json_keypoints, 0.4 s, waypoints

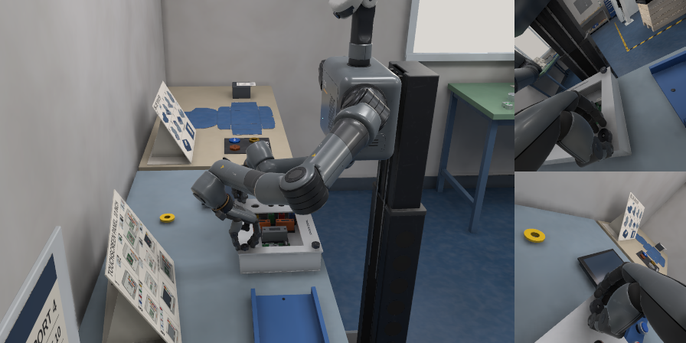R 383 -157 94, 1 0 -100, 39 -92 0, 26, tips 17 25 124, 25 69 125, 6 66 124, -14 43 57. L 384 150 94, -1 1 -100, 93 36 0, 26, tips 18 -24 124, 25 -67 124, 6 -66 124, -13 -41 58. Base. Camera 451 1497 928, -7 -91 -41, -100 7 1
{"right": {"points": [382.5, -157.4, 214.0, 374.5, -136.1, 94.0, 392.3, -178.6, 94.1], "thumb": [16.7, 24.6, 123.7], "index": [25.5, 68.5, 124.7], "middle": [5.6, 65.9, 124.0], "ring": [-13.5, 42.6, 56.8]}, "left": {"points": [384.5, 149.0, 213.8, 405.1, 158.1, 93.7, 362.2, 141.3, 93.9], "thumb": [18.0, -24.2, 123.7], "index": [25.4, -67.4, 124.5], "middle": [5.6, -66.3, 123.8], "ring": [-13.4, -41.3, 57.6]}, "base": [0.0, 0.0, 0.000]}

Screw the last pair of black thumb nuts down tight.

{"right": {"points": [383.2, -157.5, 213.3, 373.2, -131.7, 93.3, 394.5, -182.9, 93.4], "thumb": [17.0, 20.4, 123.7], "index": [26.2, 72.9, 124.7], "middle": [5.6, 71.7, 124.0], "ring": [-13.4, 40.9, 64.9]}, "left": {"points": [385.9, 148.5, 213.6, 411.2, 159.5, 93.4, 358.7, 139.0, 93.7], "thumb": [16.6, -20.5, 123.5], "index": [26.2, -72.1, 124.4], "middle": [5.6, -72.3, 124.8], "ring": [-13.3, -39.7, 65.7]}, "base": [-0.1, 0.0, 0.000]}
